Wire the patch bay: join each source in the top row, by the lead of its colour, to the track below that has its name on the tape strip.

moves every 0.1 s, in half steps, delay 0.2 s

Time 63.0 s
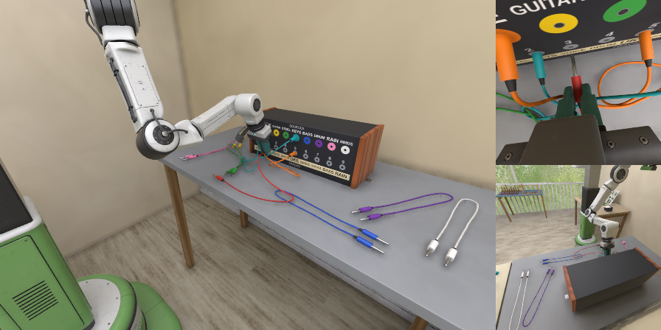C524 R516586475528591530572500431013e436543402

R511502511
R511500513
R511500513
R511500513
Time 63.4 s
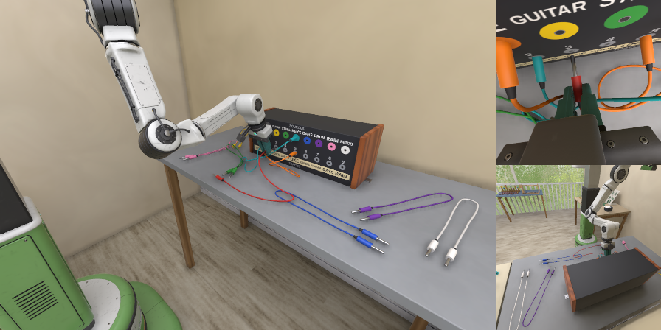C524 R517586476528591530572500431013e437543403

R513500515
R515500517
R519500519
R522502522
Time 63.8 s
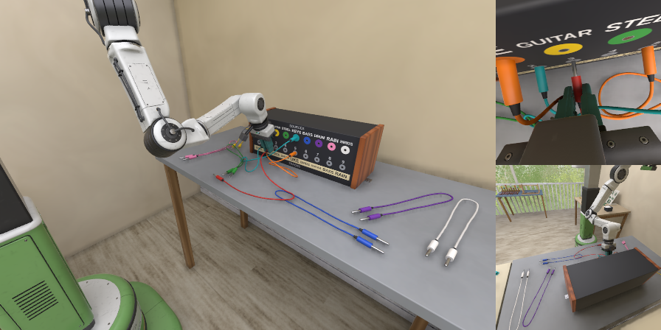C524 R519586479528591530572500431013e440543405

R524502524
R524502524
R517500517
R515500515
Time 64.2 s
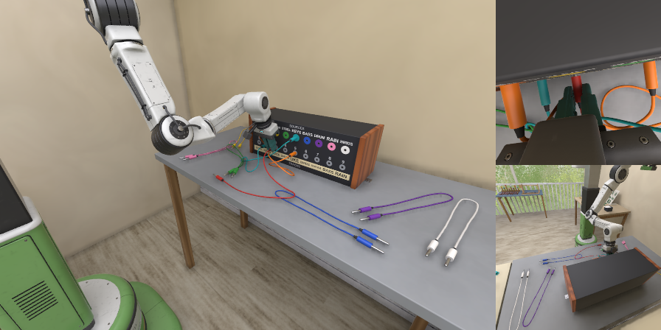C524 R523586482527592529572500431013e445542408

R507500508
R500500500
hold
R500500500
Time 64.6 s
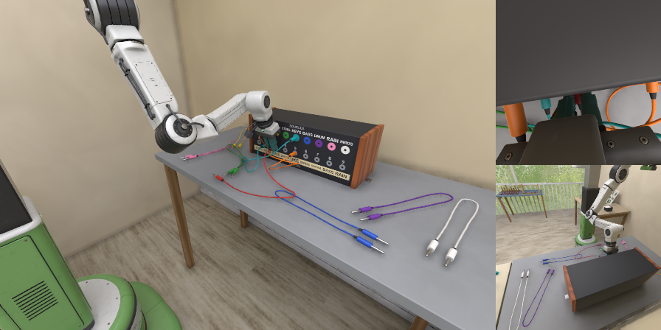C524 R524586483526593528572500431013e447541408

hold
hold
R500500500502500498517
hold
hold
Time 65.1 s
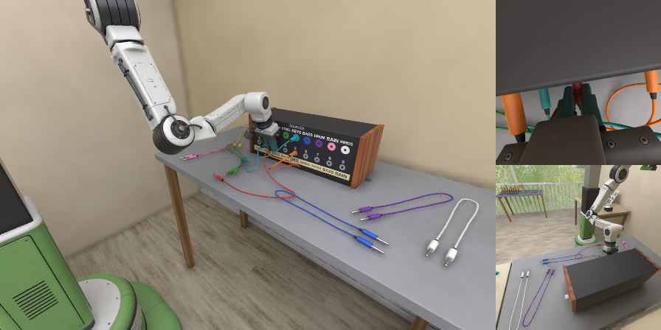C524 R524586483528591529572500431013e445542408

hold
hold
hold
hold
